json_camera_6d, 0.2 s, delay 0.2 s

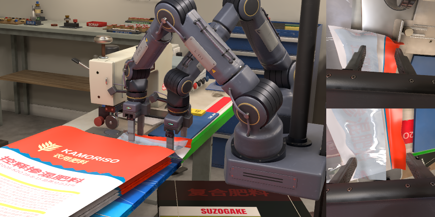R 46 109 1647, 0 84 54, 41 -49 77, 99. L -91 87 1715, -3 96 27, 39 -24 89, 57. Base. Camera 586, 2 -96 -28
{"right": {"position": [0.046, 0.109, 1.647], "rotation": [-0.911, -0.225, 0.345, 0.412, -0.495, 0.765], "gripper": 0.099}, "left": {"position": [-0.091, 0.087, 1.715], "rotation": [-0.920, -0.131, 0.369, 0.391, -0.240, 0.889], "gripper": 0.057}, "base": [0.000, 0.000, 0.000]}

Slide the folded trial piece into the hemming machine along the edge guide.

{"right": {"position": [0.046, 0.110, 1.647], "rotation": [-0.911, -0.224, 0.345, 0.411, -0.501, 0.762], "gripper": 0.099}, "left": {"position": [-0.088, 0.092, 1.719], "rotation": [-0.920, -0.129, 0.369, 0.390, -0.237, 0.890], "gripper": 0.063}, "base": [0.000, 0.000, 0.000]}
